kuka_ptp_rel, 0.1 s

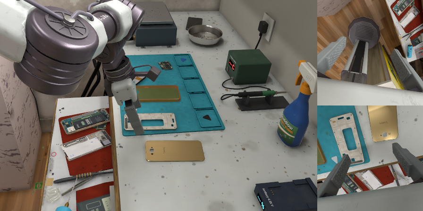R joints 33 59 -43 95 -78 -42 156, 459 -449 146, 21 -21 -95, -73 -68 -1, 96. L joints 121 1 -89 128 -71 24 -139, 307 -32 447, 0 0 -100, 0 -100 0, 104. Torso joints 811. Camera -54 -856 676, 66 45 -60, 59 -81 5

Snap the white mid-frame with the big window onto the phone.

R: PTP_REL {A1 1.49, A2 -3.24, A3 -1.15, A4 -1.71, A5 -0.87, A6 -3.71, A7 1.56}
R: GRIP(91.5)
